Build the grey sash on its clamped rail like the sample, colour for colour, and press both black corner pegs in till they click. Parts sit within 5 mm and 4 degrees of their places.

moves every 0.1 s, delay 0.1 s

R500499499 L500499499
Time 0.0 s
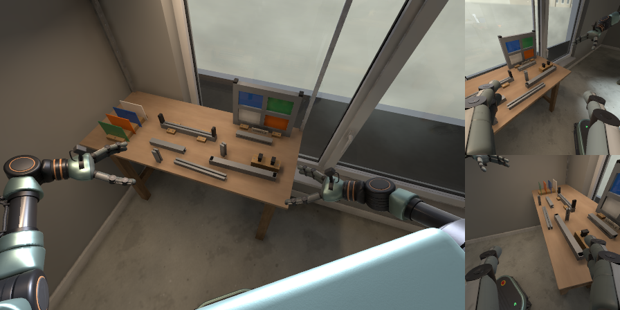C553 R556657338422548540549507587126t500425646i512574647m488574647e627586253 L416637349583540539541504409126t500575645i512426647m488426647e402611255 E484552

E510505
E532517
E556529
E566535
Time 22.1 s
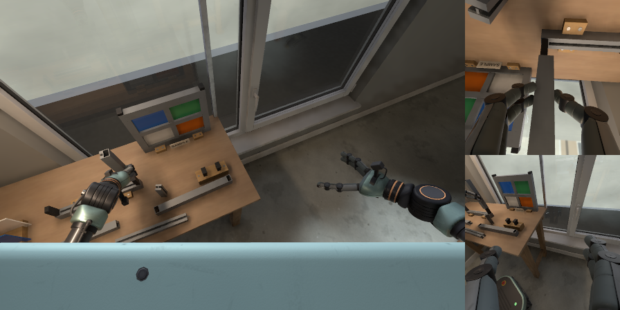C561 R583654321436548561571507570126t500425646i512574647m488574647e628583219 L400677333477572565407503463023t500523645i512483646m488483646e405616218 E500561

hold
hold
L499508499
L500518499
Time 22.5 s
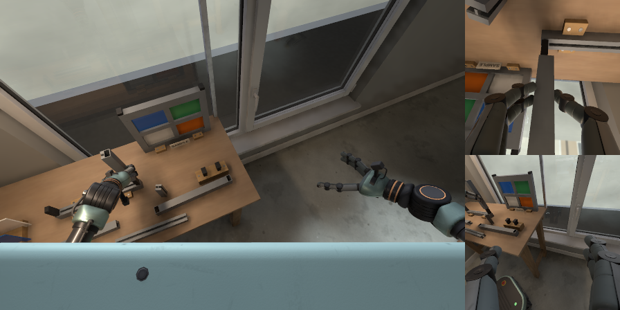C561 R583654321436548561571507570126t500425646i512574647m488574647e628583219 L400677333476572565407503463023t500523645i512483646m488483646e405617218 E500561

L500523499
L500521499
L500516499
L500511499
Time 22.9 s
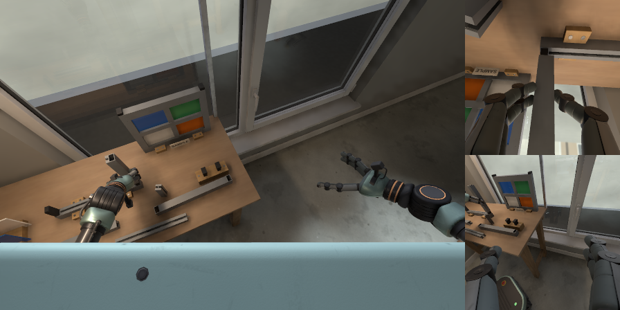C561 R583654321436548561571507570126t500425646i512574647m488574647e628583219 L400686333476572565407503463023t500523645i512483646m488483646e410619219 E500561

L500509499
L500507499
L500505499
hold
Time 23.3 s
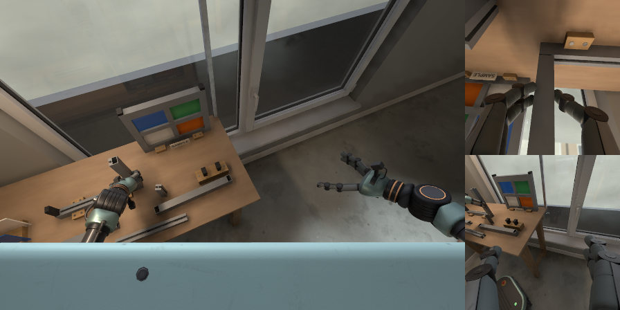C561 R583654321436548561571507570126t500425646i512574647m488574647e628583219 L400690333476572565407503463023t500523645i512483646m488483646e412620220 E500561

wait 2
Lt500474489i500521490m500523489
Lt500491497i500508497m500508497
Lt500501500i500499500m500499500
Lt500502500i500498500m500498500
Lt500502500i500497500m500497500
Lt500503500i500496500m500496500
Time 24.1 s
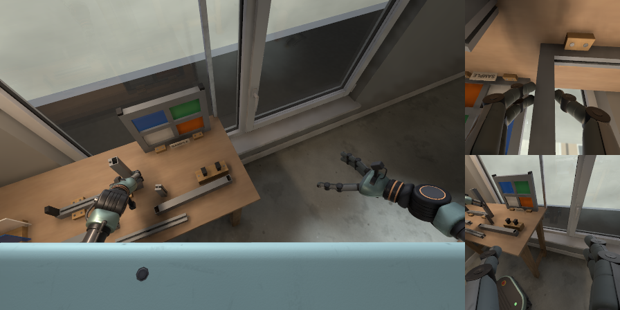C561 R583654321436548561571507570126t500425646i512574647m488574647e628583219 L400690333476572565407503463028t500526645i512481647m488481647e412620221 E500561

Lt500509500i500488500m500489500
Lt500508500i500490500
Lt500503500
Lt500499500
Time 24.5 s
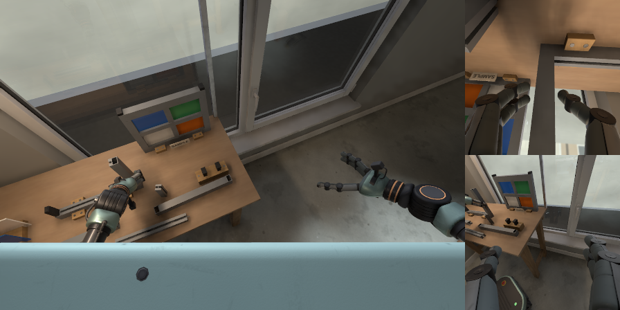C561 R583654321436548561571507570126t500425646i512574647m488574647e628583219 L400691333477572565407503463046t500534645i512471647m488471647e412620220 E500561

hold
hold
L501489494
L503479489
L506476486498497496500
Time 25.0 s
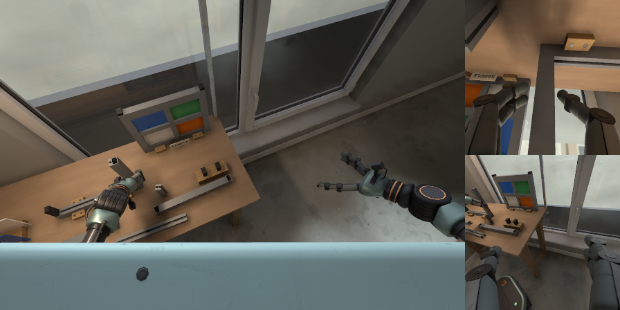C561 R583654321436548561571507570126t500425646i512574647m488574647e628583219 L400689332477572565407503463045t500532645i512470647m488470647e412620219 E500561

L508481487496493492500t500502500i500497500m500497500
L513486488493490488500
L517490487492489486500
L520492488492489485500m500499500
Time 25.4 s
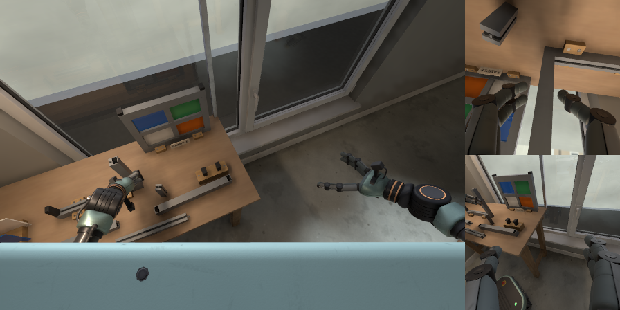C561 R583654321436548561571507570126t500425646i512574647m488574647e628583220 L404681327479578559411509456048t500533645i512468647m488468647e408617216 E500561

L520494487492489486500
L520495487492489486500
L521495486492488485500
L521496486492488485500
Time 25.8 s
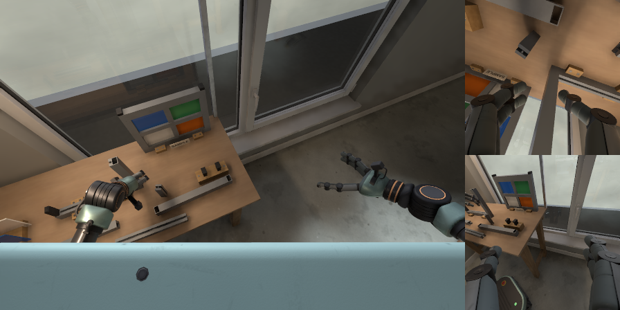C561 R583654321436548561571507570126t500425646i512574647m488574647e628583219 L413679321488588545424521438050t500534645i512467647m488467647e409618216 E500561

L520497487492489485500
L519498488492489485500
L518500489492489486500
L514502491493491488500
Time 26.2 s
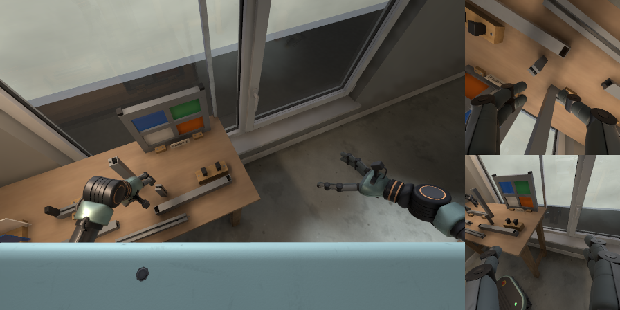C561 R583654321436548561571507570126t500425646i512574647m488574647e628583219 L422678315500594533441527424050t500534645i512467647m488467647e409618217 E500561

L510503493495492490500
L505504495496494492500
L502504497497496494500
L500503499
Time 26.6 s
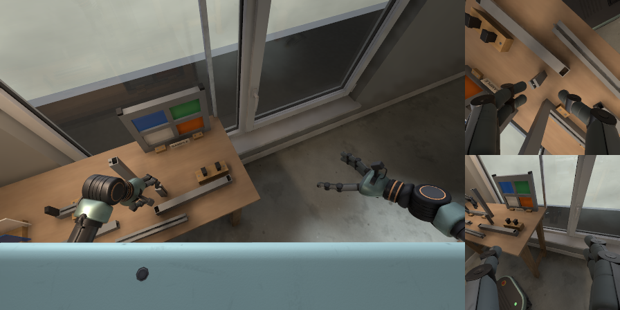C561 R583654321436548561571507570126t500425646i512574647m488574647e628583219 L426680313510596527453528417050t500534645i512467647m488467647e408618219 E500561

hold
hold
hold
B499503501
L499499499 B497510504
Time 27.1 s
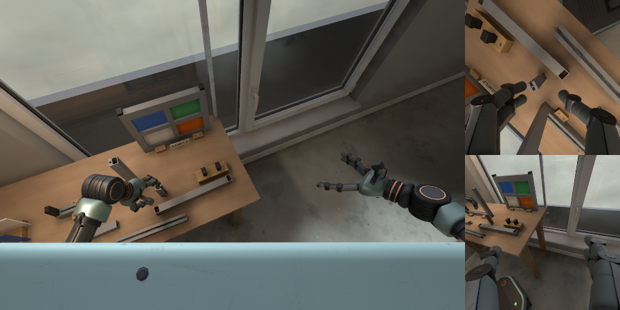C561 R583654321436548561571507570126t500425646i512574647m488574647e628583219 L426680313511596526454528416050t500534645i512467647m488467647e407618219 E500561

B493522509
B488534515
B484545520
B481553523
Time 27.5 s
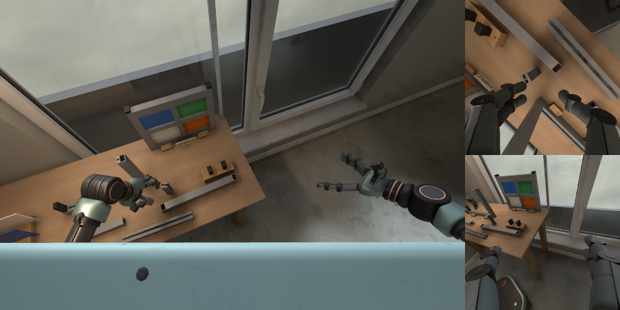C561 R582655321436547560571507570126t500425646i512574647m488574647e625583218 L424680312510596526454528416050t500534645i512467647m488467647e404618218 E500561

B479558525
B477563527
B476565529
B478563528
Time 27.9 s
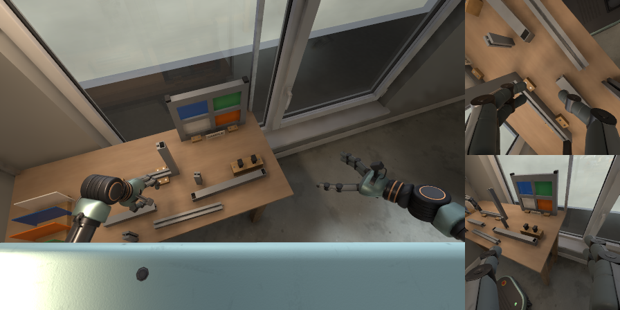C561 R583654321436548561571507570126t500425646i512574647m488574647e625583219 L426680312511596526454528416050t500534645i512467647m488467647e404618217 E500561

B478561527
B480556524
B482548521
B486541518
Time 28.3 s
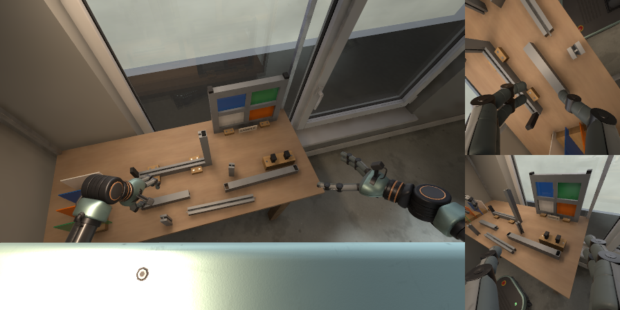C561 R584654321436548561571506570126t500425646i512574647m488574647e629583219 L427680313511596526454529416050t500534645i512467647m488467647e409618219 E500561

B490530514
B494518508
hold
hold
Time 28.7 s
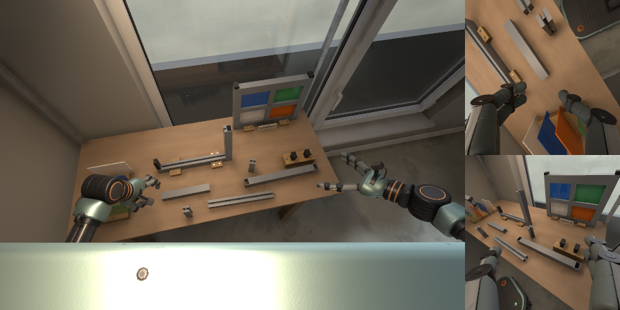C561 R584654321437548561571506570126t500425646i512574647m488574647e630583220 L427680313512596527454529416050t500534645i512467647m488467647e410618219 E500561

hold
hold
hold
hold
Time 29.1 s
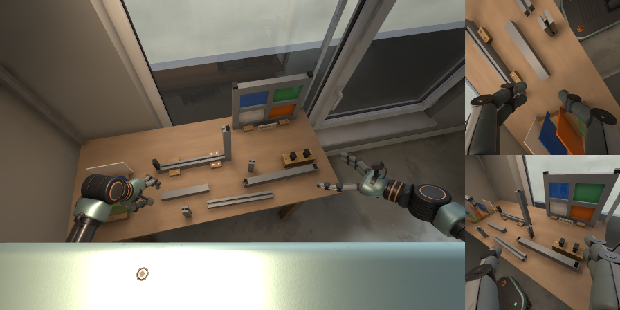C561 R583655321436548561571507570126t500425646i512574647m488574647e627583219 L426680312511596526454528416050t500534645i512467647m488467647e406618218 E500561

L500502501499498497500 B500500500
L506504504497496494500
L512506507495493491500
L515507509494491489500
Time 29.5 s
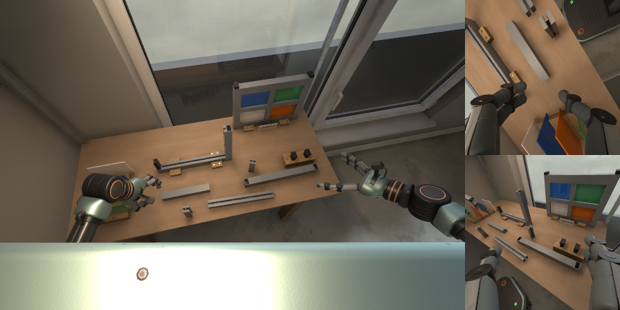C561 R584654321436548561571506570126t500425646i512574647m488574647e629583220 L428681314514596525457529414050t500534645i512467647m488467647e409619221 E500561

L515509509494490488500
L514511509493490487500
L513512508493490486500
L514511509493489486500
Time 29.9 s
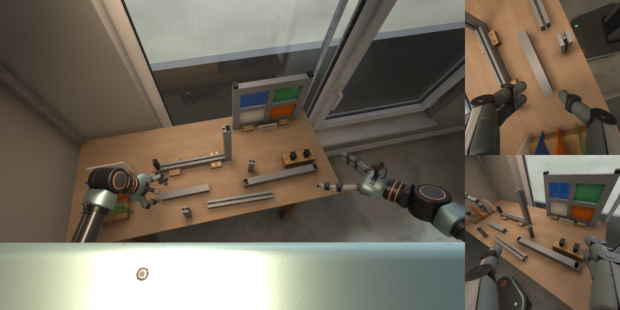C561 R583654321436548561571507570126t500425646i512574647m488574647e628583219 L434685317527595519474526407050t500534645i512467647m488467647e411622227 E500561

L515511509493489487500
L515511509493490487500
L515512509493490487500
L514513508493489487500
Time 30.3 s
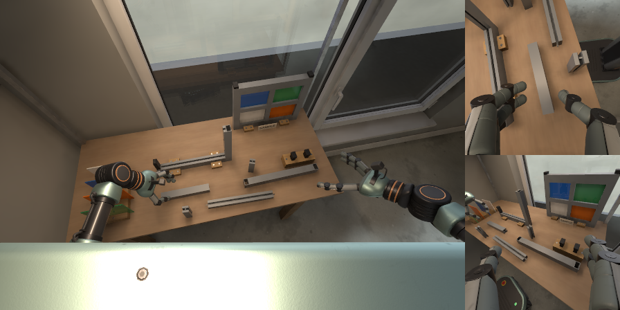C561 R583654321436548561571507570126t500425646i512574647m488574647e628583219 L441690321542590514493519402050t500534645i512467647m488467647e414624234 E500561

L513513507494489487500
L512512507494490487500
L510511505494491489500
L508509504495493491500
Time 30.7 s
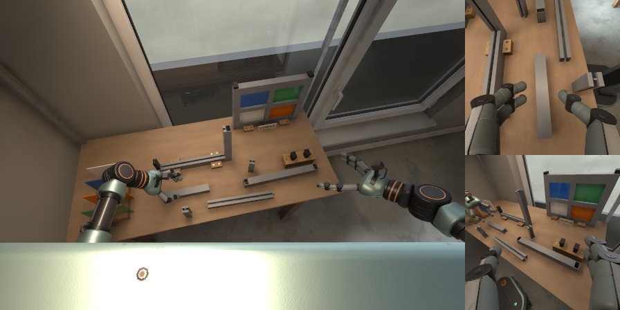C561 R583654321436548561571507570126t500425646i512574647m488574647e628583219 L447695324556582512510509401050t500534645i512467647m488467647e417625240 E500561

L506508502497495493500
L503506501498496495500
L501503499
hold
